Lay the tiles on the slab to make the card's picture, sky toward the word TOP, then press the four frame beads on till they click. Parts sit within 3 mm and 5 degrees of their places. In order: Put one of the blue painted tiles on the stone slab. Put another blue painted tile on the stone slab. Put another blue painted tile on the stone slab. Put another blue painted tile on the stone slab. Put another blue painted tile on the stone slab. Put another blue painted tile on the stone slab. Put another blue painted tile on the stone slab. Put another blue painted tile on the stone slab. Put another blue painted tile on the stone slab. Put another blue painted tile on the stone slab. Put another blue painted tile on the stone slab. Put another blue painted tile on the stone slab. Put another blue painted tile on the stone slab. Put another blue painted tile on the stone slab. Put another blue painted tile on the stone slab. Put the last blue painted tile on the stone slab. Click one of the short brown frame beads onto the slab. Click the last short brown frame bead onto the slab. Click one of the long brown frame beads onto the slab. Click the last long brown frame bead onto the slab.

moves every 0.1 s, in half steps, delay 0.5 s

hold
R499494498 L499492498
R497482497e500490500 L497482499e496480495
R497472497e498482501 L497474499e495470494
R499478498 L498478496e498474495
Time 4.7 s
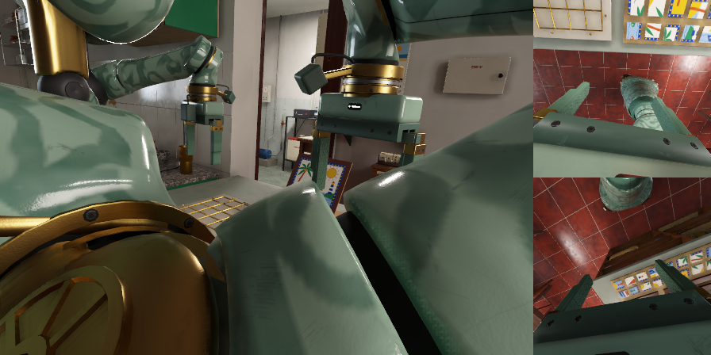C515 R532531340500600499436501577110e560485275 L465537421499600500564500423110e397500432

R503496501 L502494499
R503502503 L503502503
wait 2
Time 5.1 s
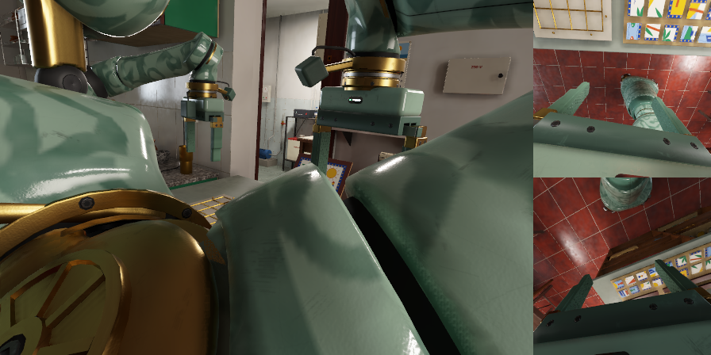C515 R531528340500600499436500577110e560484275 L465534421499600500563500423110e396498431

hold
hold
B502504502
B505510505
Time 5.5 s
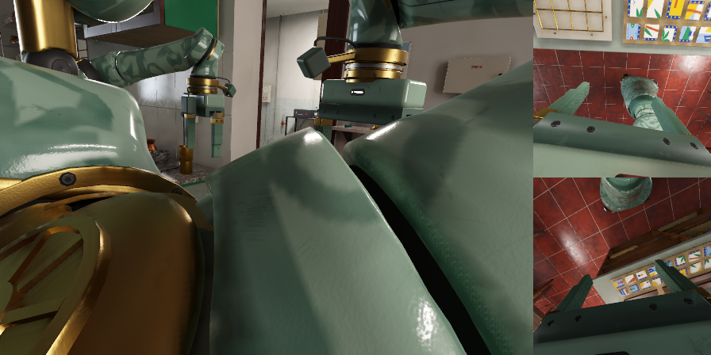C515 R532527341500600499436500577110e560482275 L465533421499600499563500423110e396495431

B508516508
B511522510
B514527513
B516532515
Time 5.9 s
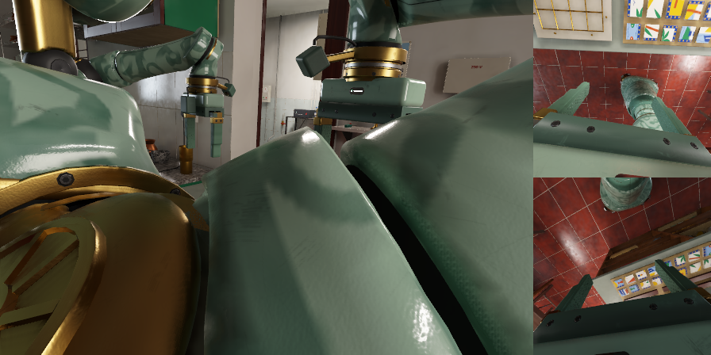C515 R532527340500600499436500577110e560482275 L465533421499600500564500423110e396495431

B518537518
B520541520
B522544521
B523547522
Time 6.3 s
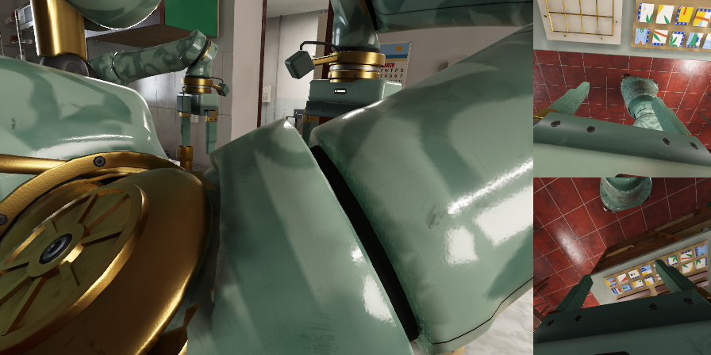C515 R528527352500600499434500575110e559482285 L460533430499600500566500424110e392495437

B524549524
B524551525
B525552525
B525551524
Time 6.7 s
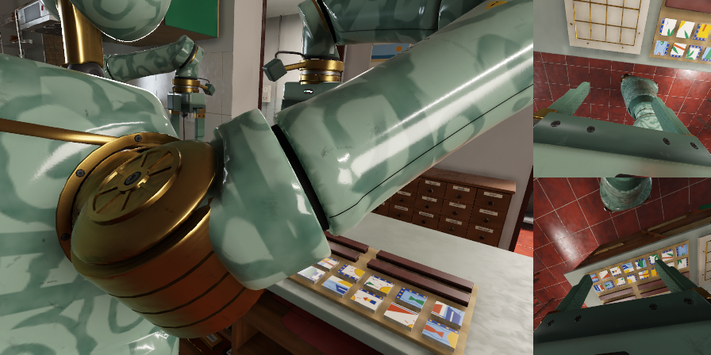C515 R521527375500600499430500571110e555482309 L447533450499600500570500428110e380495451

B525550524
B524549523
B523547522
B521544521
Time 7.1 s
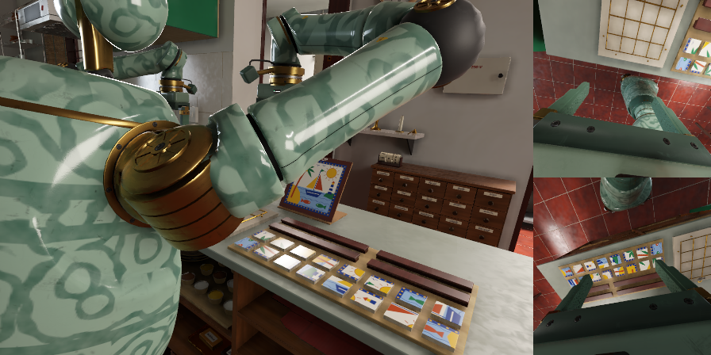C515 R509527405500600499425500566110e548482340 L430533474499600499575500434110e363495470

B519540520
B517535517
B515530515
B513526512
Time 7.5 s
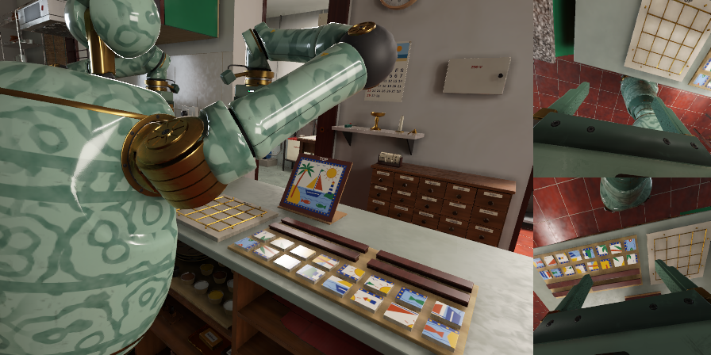C515 R495527434500600499420501560110e538482373 L411533497499600499579500439110e345495488

B510520509
B507514507
B504508505
hold
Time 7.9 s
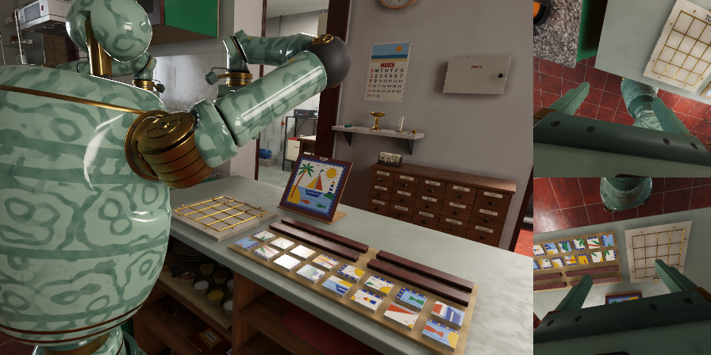C515 R482527455500600499417501556110e529482398 L395533513500600499583500444110e328495502

hold
R518504496510502493500
R536512497522506486500
R557520496534508478500
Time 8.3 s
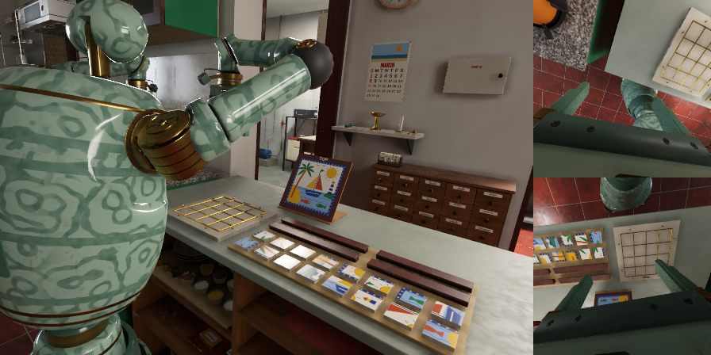C515 R476527465500600499415501553110e523482411 L387533521500600499584500446110e320495508

R574522493542510472500
R567518492539508474500
R548512494527506481500
R523506498513504490500
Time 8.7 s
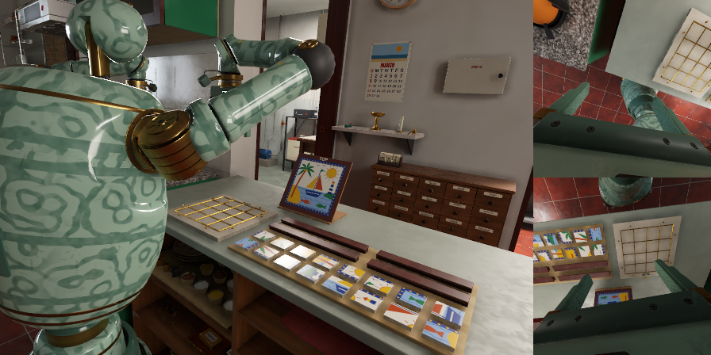C515 R478528465504600504416501554110e523482410 L387533521499600499584500446110e319495509

R506500499
hold
R499498498500500500500
R503500497500500500460
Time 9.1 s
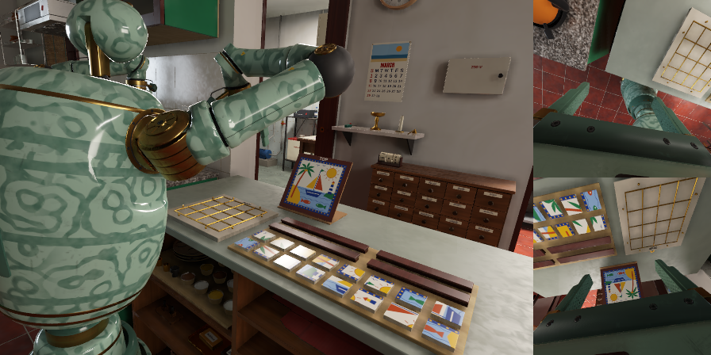C515 R492532464523592531420500560110e530486397 L387533521499600499584500446110e319495509

R516508486498508501460
R533520472497518503460
R555532453496528506479
R575542437493534508500
R584546429493536508500
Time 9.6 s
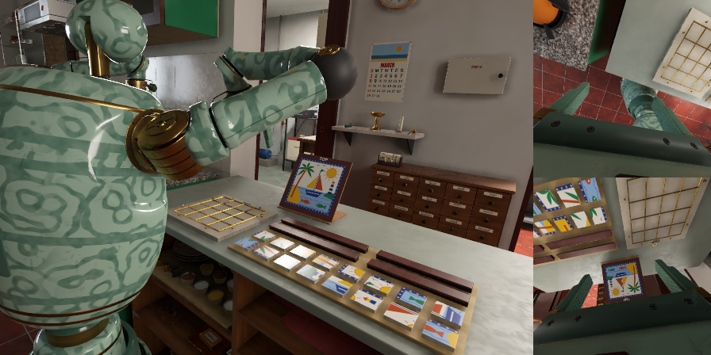C515 R494533464526591534420500561110e531487394 L387533521499600499584500446110e319495509

R587550425493538508500
R589550424494538507500
R591550425495538509500
R589550426495538509500
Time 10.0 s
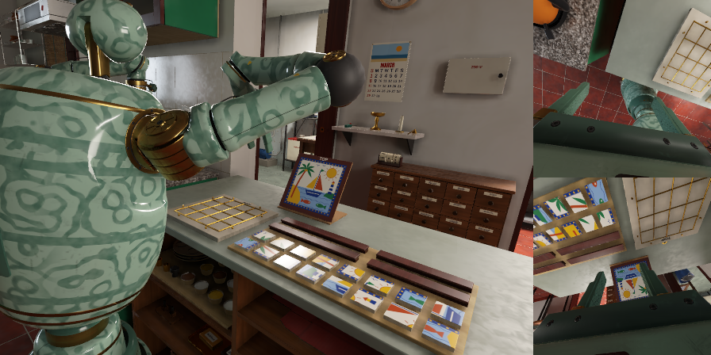C515 R501537457527592528429499570059e534491387 L387533521499600499584500446110e319495509

R591552425495538509500
R589552426495538509500
R589552426496538511500
R589552426498538510500
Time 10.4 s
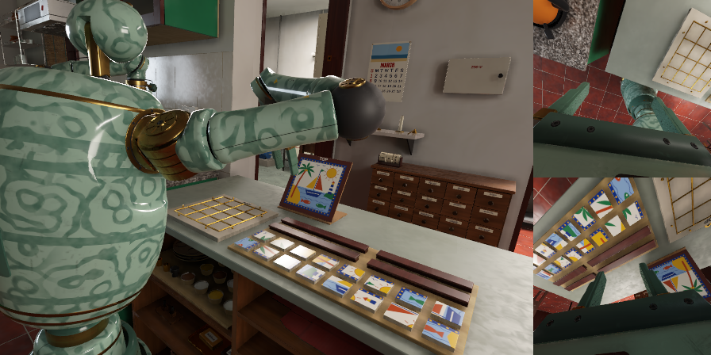C515 R520548441527595516451499587059e537504368 L387533521500600499584500446110e319495509

R589550426500538509500
R589550426500538509500
R592550427500540509500e484522479
R590550428500540509500e491520489
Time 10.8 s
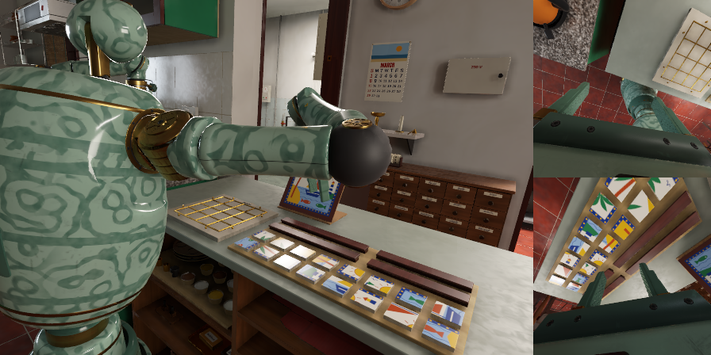C515 R540559425523597506478499598059e533518351 L387533521499600499584500446110e319495509

R590550428502538508500
R590550428503538507500
R589548431503538507500
R587546431503538507500
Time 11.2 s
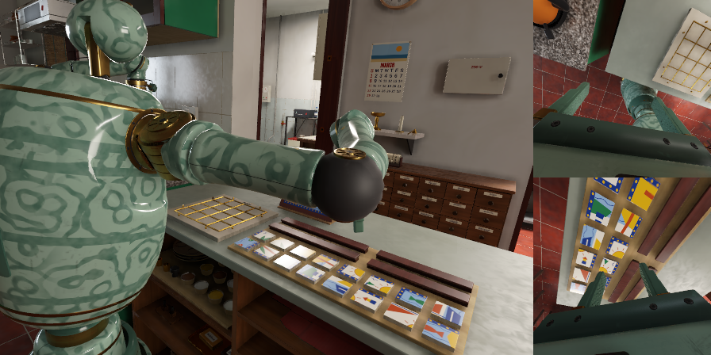C515 R559571409515599499507499600059e528526341 L387533521499600499584500446110e319495509

R583542436505536506500
R569534449504530505500
R550522466503524501500
R527510483
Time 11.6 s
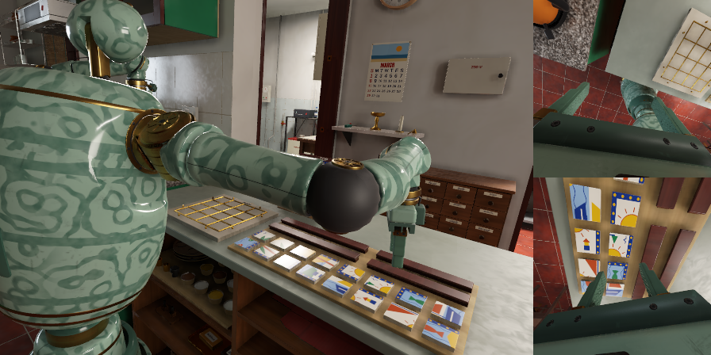C515 R579582393507600497536500593059e527528340 L387533521499600499584500446110e319495509

hold
R502498499
R502498499500500500500
hold
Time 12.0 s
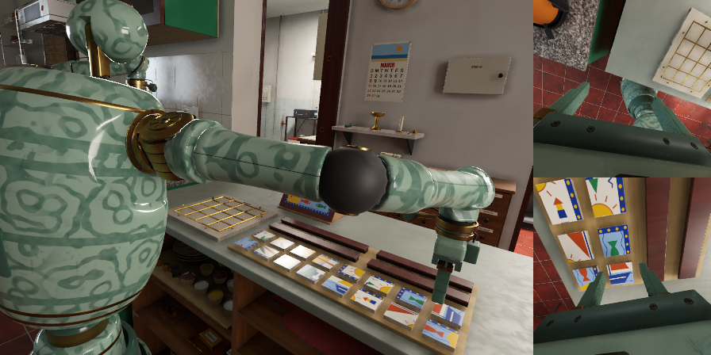C515 R595592379499600499559501581059e532524348 L387533521499600499584500446110e319495509

hold
hold
hold
R498498501
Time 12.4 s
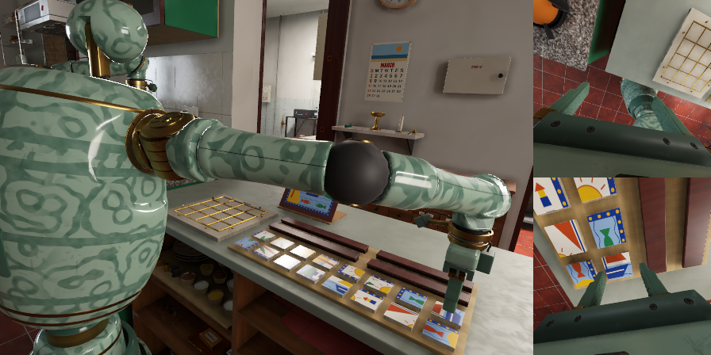C515 R599594377500600500563500578059e533523351 L387533521499600499584500446110e319495509

hold
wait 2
R495518494
R490534487498500501500
R491530491
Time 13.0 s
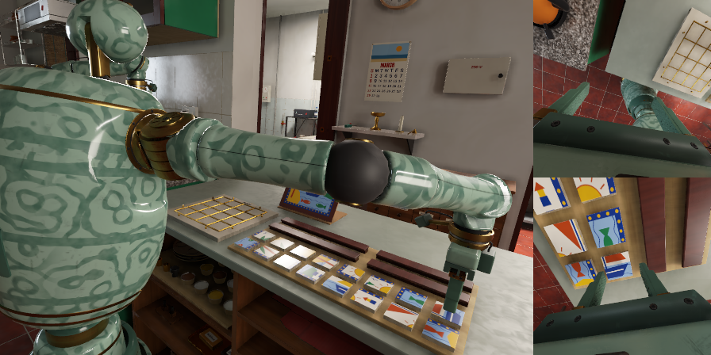C515 R599593377500600500563501578059e533523351 L387533521499600499584500446110e319495509

R497518497
hold
hold
hold
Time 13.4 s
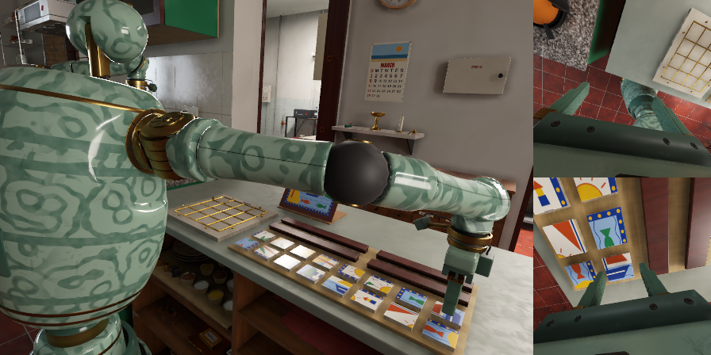C515 R598596377499600499563501578059e533523351 L387533521499600499584500446110e319495509

R500500500500500500487
hold
hold
hold
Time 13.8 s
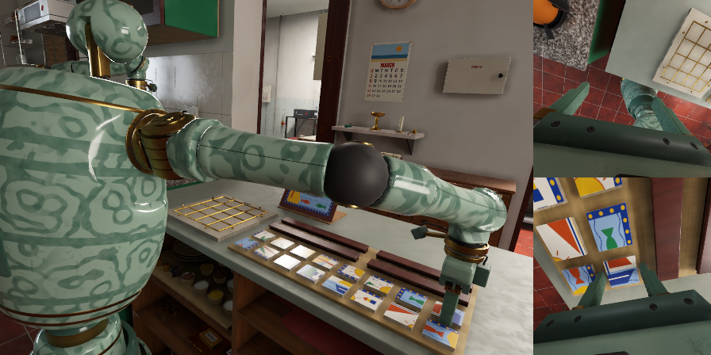C515 R597600376499600499563502578059e533524351 L387533521499600499584500446110e319495509

R499500498499500498493
R499500498499500498504
R499500498500500500500
hold
hold
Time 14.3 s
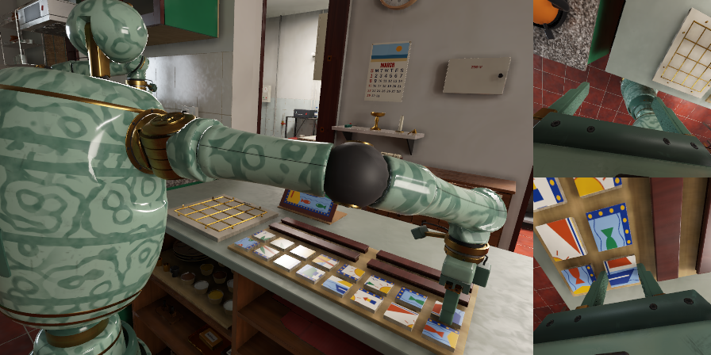C515 R597600376499600499563501578051e533524351 L387533521499600499584500446110e319495509

hold
hold
R500486500
R495470502500502500500
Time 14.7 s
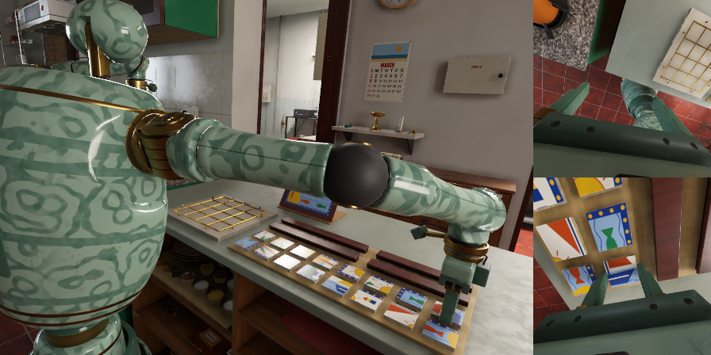C515 R597600376499600499563501578051e533524350 L387533521499600499584500446110e319495509

R474458521501508502500
R450454540501518502500
R425466563501526502500
R406486578501532502500
R400496583501534502500
R398498584501534502500
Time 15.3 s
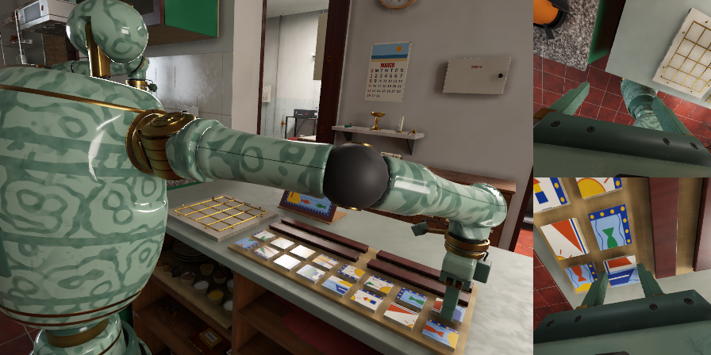C515 R597597376500600499563501577051e532524349 L387533521499600499584500446110e319495509

R399500586502534504500
R399500586502534504500
R398500584501534502500
R398500584501534502500
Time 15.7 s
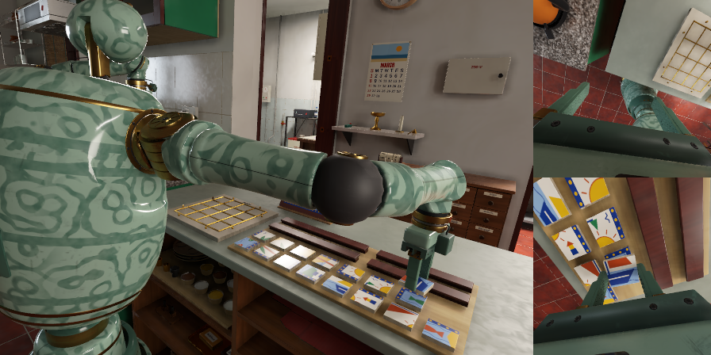C515 R582590389500600499577501564051e528526342 L387533521499600499584500446110e319495509

R399498586502534504500
R399498586502534504500e533470573
R398500584501534502500
R400498583500534500500
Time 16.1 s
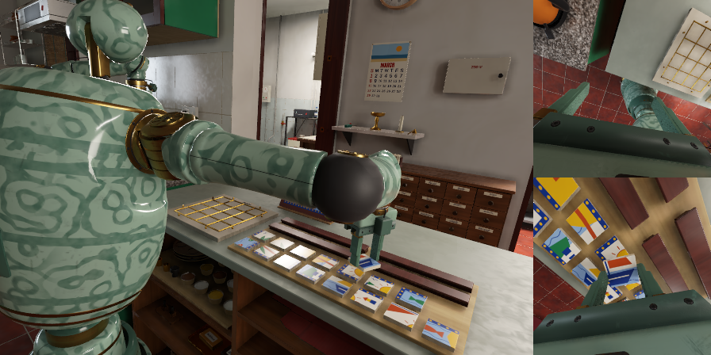C515 R561589407500600499591500542051e529525343 L387533521499600499584500446110e319495509

R398500584501534502500
R398500584501534502500
R400500583501534502500
R399500586501534502500e492492631
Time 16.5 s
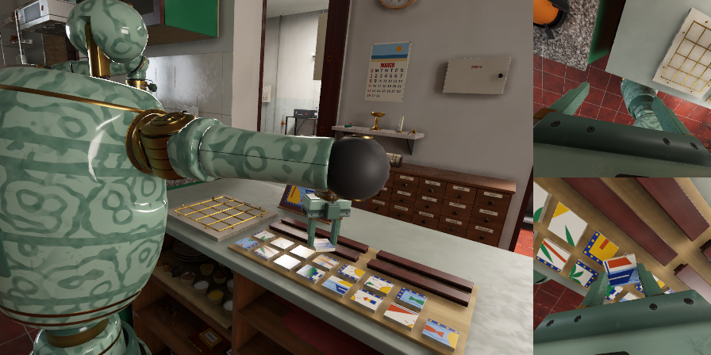C515 R539589426500600500598500518051e535520355 L387533521499600499584500446110e319495509

R398500584501534502500e482496629
R398500584501534502500e470504628
R399502586501534502500
R400500583501532502500
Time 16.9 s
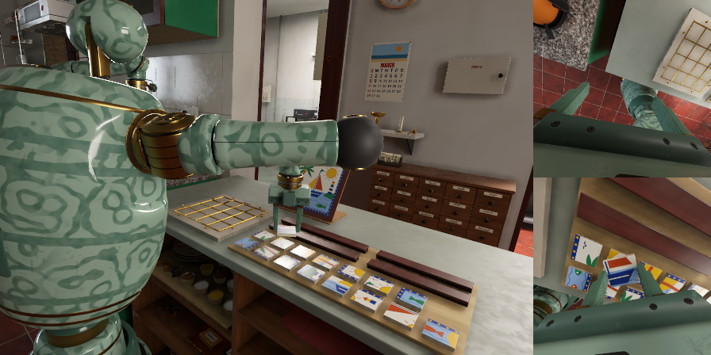C515 R517589444501600500600499492051e540515379 L387533521499600499584500446110e319495509

R399502581501534502500
R406504578501534502500
R427508562501526502500
R447512542502520499500
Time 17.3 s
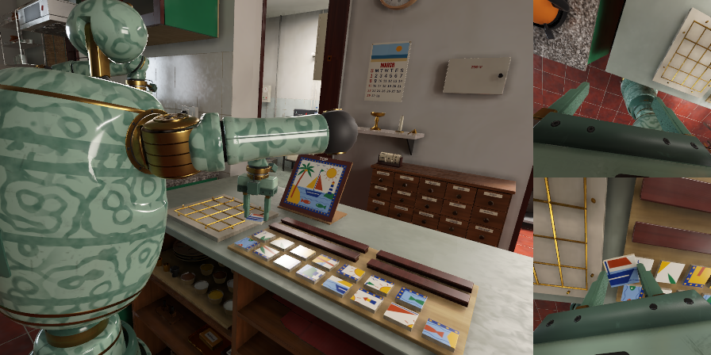C515 R495589463501600500594499467051e536515407 L387533521499600499584500446110e319495509

R472508521
R490504507501504502500
hold
hold
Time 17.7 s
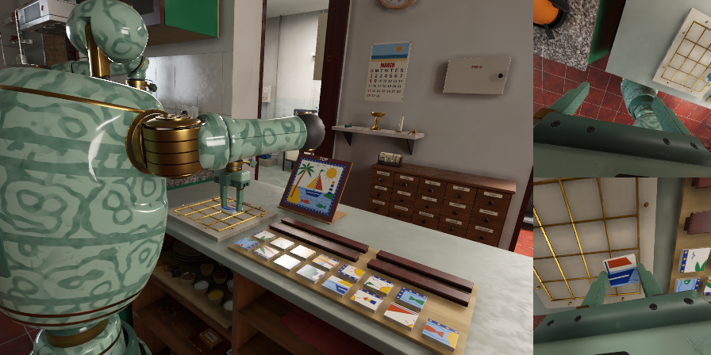C515 R475590481500600499583499444051e524518431 L387533521499600499584500446110e319495509

R497520497
R496538495
R499534498
R500518500500500500510
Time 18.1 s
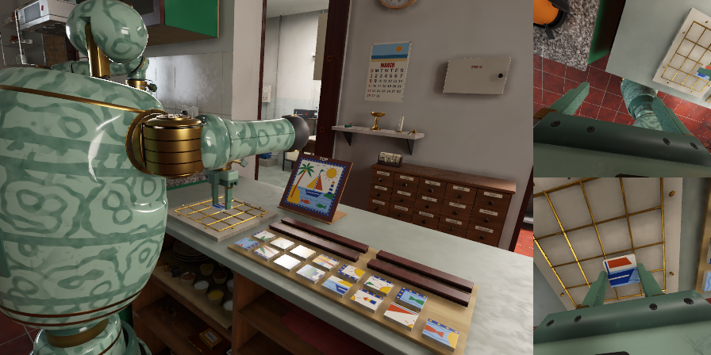C515 R468591487500600500577500437051e518520438 L387533521499600499584500446110e319495509

R499506498500500500508
hold
hold
R500500500
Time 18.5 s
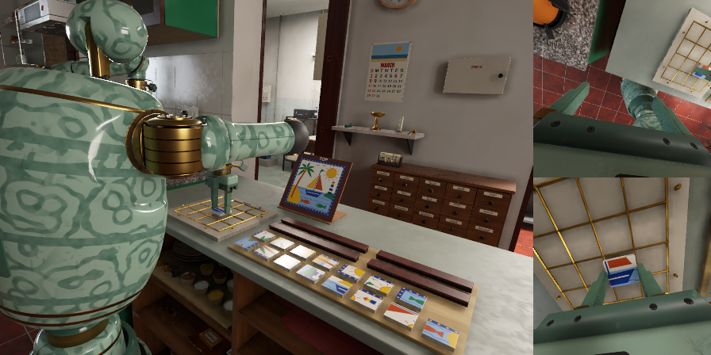C515 R467596486500600500577500437051e518523438 L387533521499600499584500446110e319495509

hold
hold
R499484498
R504470494
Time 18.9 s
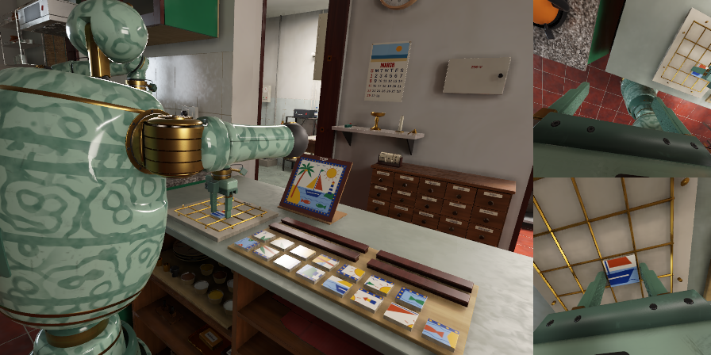C515 R467599486500600500577500436059e518525438 L387533521499600499584500446110e319495509

R528464474
R555466451
R578480431
R592492418
R595498415
R597500414
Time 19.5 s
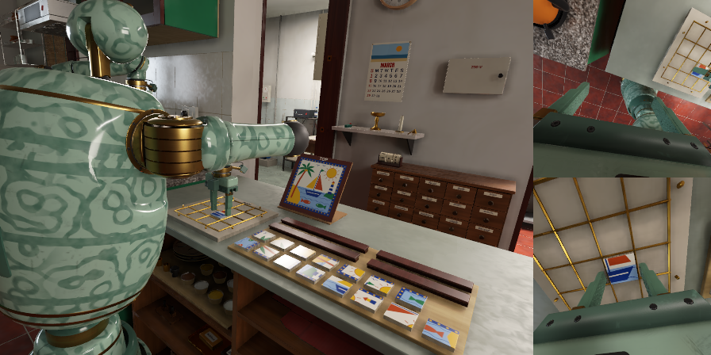C515 R467596486500600500577500437059e518523438 L387533521499600499584500446110e319495509

R599500413
R601500412498500501500
R599502413e513496371
R601502412e502498374
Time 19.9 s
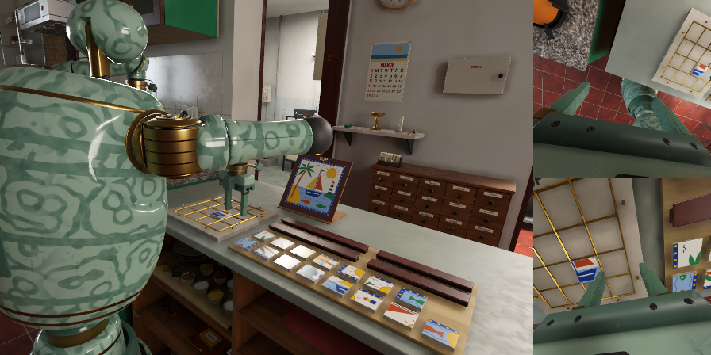C515 R484591472500600500577500437059e531519420 L387533521499600499584500446110e319495509

R599500413
R598500416
R598502416
R591506421499498498500
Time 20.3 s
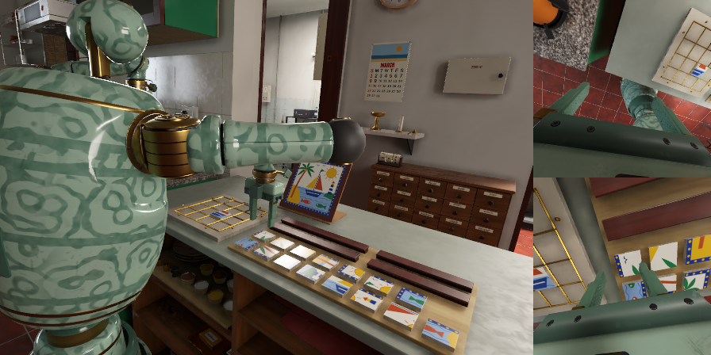C515 R505591454500600500577500437059e540518392 L387533521499600499584500446110e319495509

R572510436
R551512457499500498500
R527508477
R509502491
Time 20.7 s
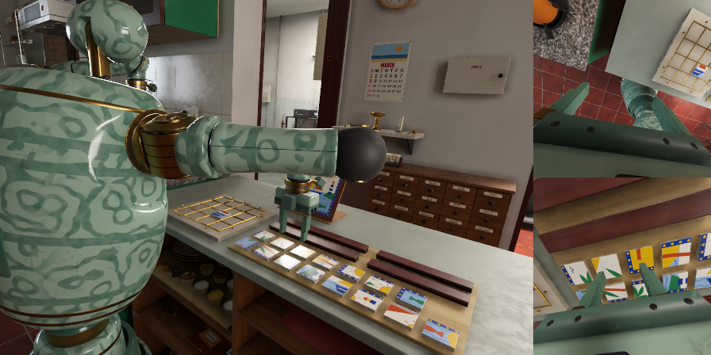C515 R527591435499600500577500437059e538520365 L387533521499600499584500446110e319495509

hold
hold
R502520499
R504538498499502498500
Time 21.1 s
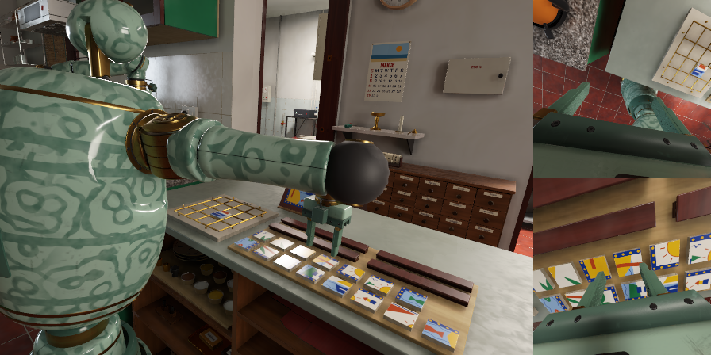C515 R543593421500600500578500437059e533523351 L387533521499600499584500446110e319495509

R502532499
R500516500500500500500
R499506498
R499502498
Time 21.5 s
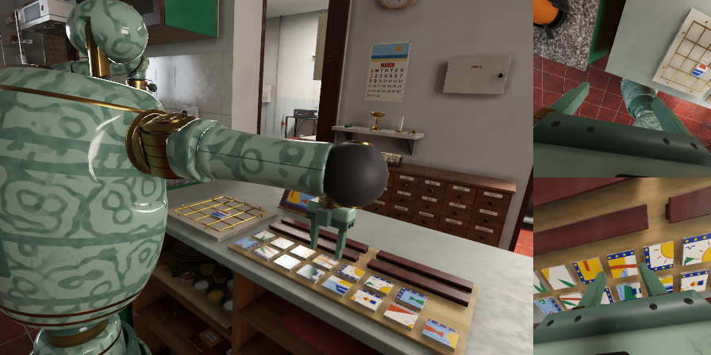C515 R544593420500600499578500437059e533523350 L387533521499600499584500446110e319495509

hold
R500500500500500500487
hold
hold
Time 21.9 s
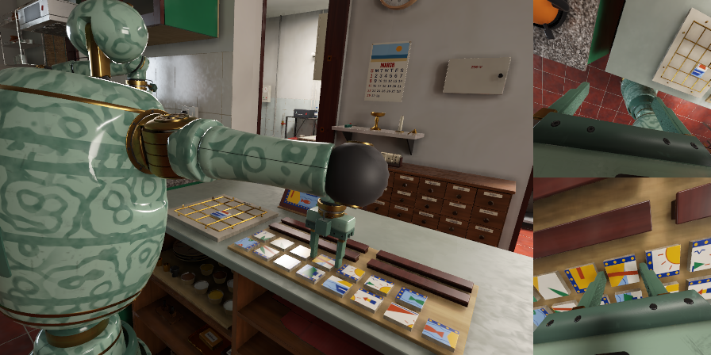C515 R544599420500600499577499436059e534524352 L387533521499600499584500446110e319495509

hold
hold
R500498500500500500493
R500498500500500500504
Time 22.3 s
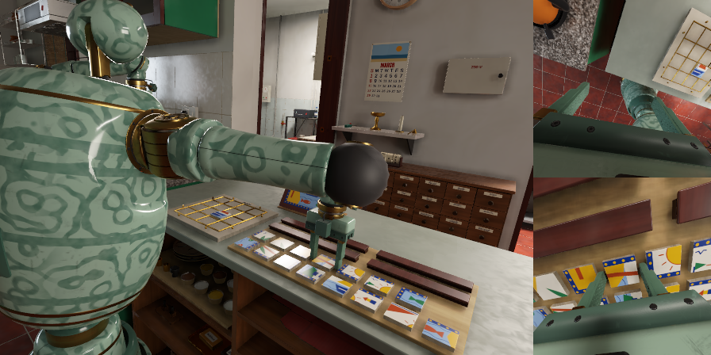C515 R544600420500600499577499437054e534524352 L387533521499600499584500446110e319495509

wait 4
R499484498
R495468502500498500500
R477458517500490500500
R457456535500478500500
R434468557500468500500e521478550
R415486570500464500500
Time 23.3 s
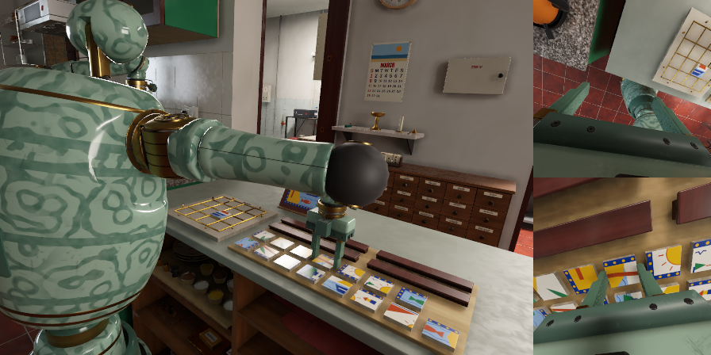C515 R544599420500600499577499437051e534524352 L387533521499600499584500446110e319495509

R410492577500460500500
R407498576501460502500
R410500577501460502500
R408500577501460502500
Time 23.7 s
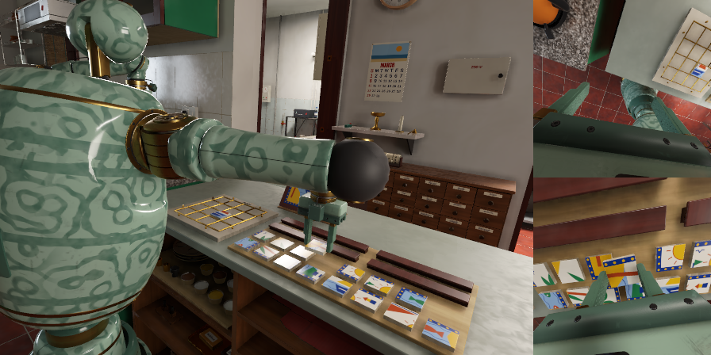C515 R538591425501600499584499446051e535522354 L387533521499600499584500446110e319495509

R408498577501460502500e494484617
R410498577500460500500
R410498578500460500500
R409500579501460502500
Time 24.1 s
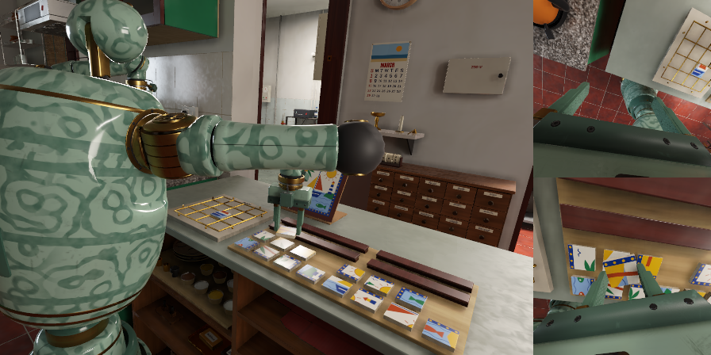C515 R518590442501600499596499473051e540518373 L387533521499600499584500446110e319495509

R408500577503460501500
R408500577503460501500
R409498579501460502500
R409498579501460502500
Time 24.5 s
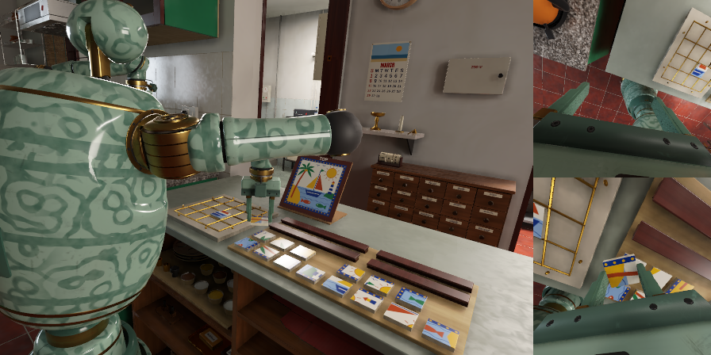C515 R498590459501600499600499504051e538514400 L387533521499600499584500446110e319495509

R409500579503460501500
R409500579503460501500
R410500577503460501500
R416502571501460502500
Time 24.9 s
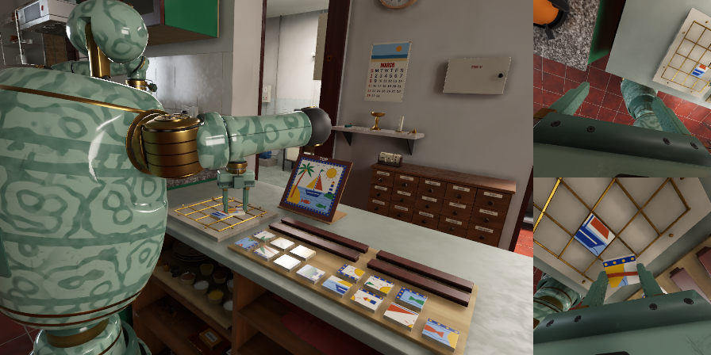C515 R478590476501600499594499534051e528514424 L387533521499600499584500446110e319495509

R435508556501468502500
R455512540503476501500
R477508522
hold
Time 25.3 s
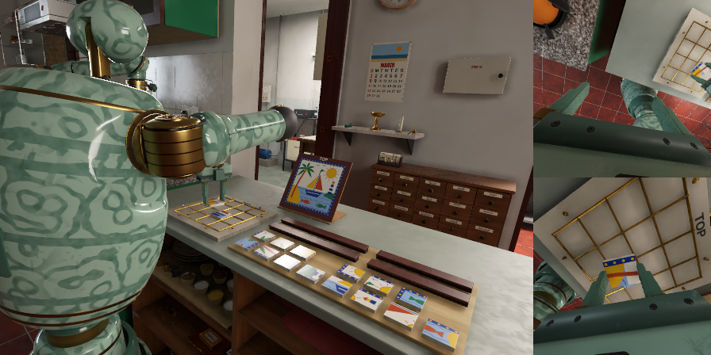C515 R458590494501600499579500561051e511515444 L387533521499600499584500446110e319495509

hold
hold
R502520499500498500500
R502540499
